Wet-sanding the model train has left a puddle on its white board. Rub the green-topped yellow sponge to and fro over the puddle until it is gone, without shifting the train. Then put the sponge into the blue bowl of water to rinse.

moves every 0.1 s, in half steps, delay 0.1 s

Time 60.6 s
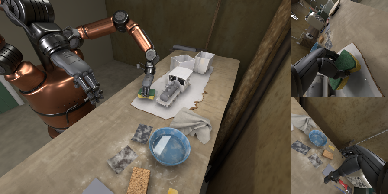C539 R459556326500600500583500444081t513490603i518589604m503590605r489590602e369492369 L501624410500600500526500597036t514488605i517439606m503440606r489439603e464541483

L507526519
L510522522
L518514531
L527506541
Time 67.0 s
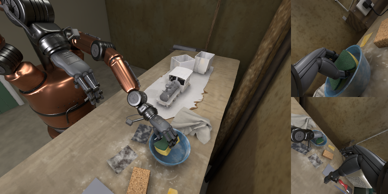C539 R459557326500600500583500444081t513490603i518589604m503590605r489590602e369492369 L522620324534587464440550563037t513489605i517439606m503440605r489438603e449561413

hold
hold
L500498500
hold
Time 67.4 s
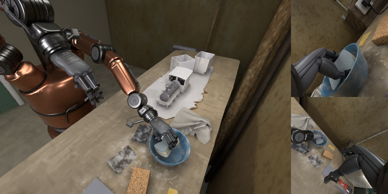C539 R459557326500600500583500444081t513490603i518589604m503590605r489590602e369492369 L522621324535587464440550563037t513489605i517439606m503440605r489438603e448564413

hold
Lm500502500r500502499
Lt499497500i500498500m500496500r500496500
Lt499508501i500486501m500485501r500486500
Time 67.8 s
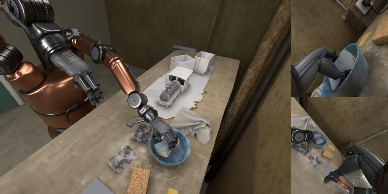C539 R459557326500600500583500444081t513490603i518589604m503590605r489590602e369492369 L522621324535587464440550563037t513489605i517439606m503440606r489438603e448564413

Lt500515500i500480500m500479500r500480500
Lt500513499i500483499m500482499r501483499
Lt500509498i500490498m501488498
L498496500t500503499i500497499m500496499r500497499
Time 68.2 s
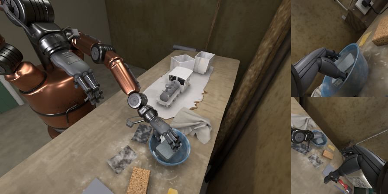C539 R459557326500600500583500444081t513490603i518589604m503590605r489590602e369492369 L522621324535587464440550563073t513504605i517418606m503418606r489417603e448564413

L497476503
L495452505m500501500
L495426512m500501500
L496410517
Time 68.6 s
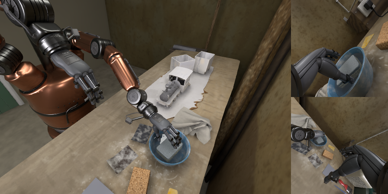C539 R459557326500600500583500444081t513490603i518589604m503590605r489590602e369492369 L521615325535587464440550563077t513505604i517416605m503416605r489416602e449558414

L503406530
L511410545
L523422558
L529430565
